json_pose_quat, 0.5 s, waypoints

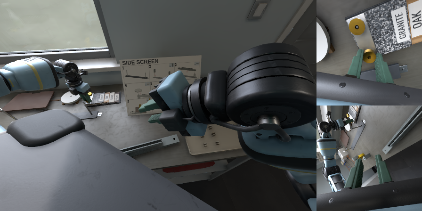R 313 138 328, -1 74 -67, 0 -67 -74, 26. L 399 644 48, 1 0 -100, 10 -99 0, 24. Base. Head 29 49. Camera 172 37 552, 58 31 -75, 48 -88 0
{"right": {"position": [0.313, 0.138, 0.328], "rotation": [0.407, -0.913, 0.000, 0.005], "gripper": 0.026}, "left": {"position": [0.399, 0.644, 0.048], "rotation": [0.001, -0.999, -0.052, -0.004], "gripper": 0.024}, "base": [0.000, 0.000, 0.000], "head": [0.498, 0.851]}

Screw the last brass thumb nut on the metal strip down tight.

{"left": {"position": [0.400, 0.644, 0.048], "rotation": [0.002, -0.883, 0.469, -0.001], "gripper": 0.013}}
